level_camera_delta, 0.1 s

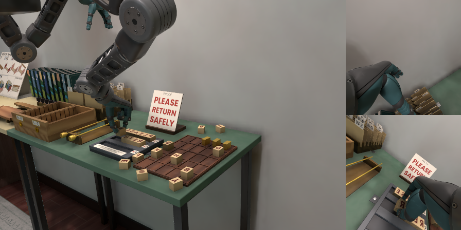R -209 367 1020, 0 100 0, 62 -1 78, 13, tips 15 27 124, 15 66 125, 7 44 63, -10 43 55. L -321 24 1380, 0 100 0, -63 0 -78, 96, tips 15 12 123, 21 -106 124, 4 -106 125, -13 -107 122. Camera 1235, -2 31 95, 100 6 0

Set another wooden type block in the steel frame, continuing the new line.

R502514501500500501487t501511497i502489497m500500500r500500500 L500500500
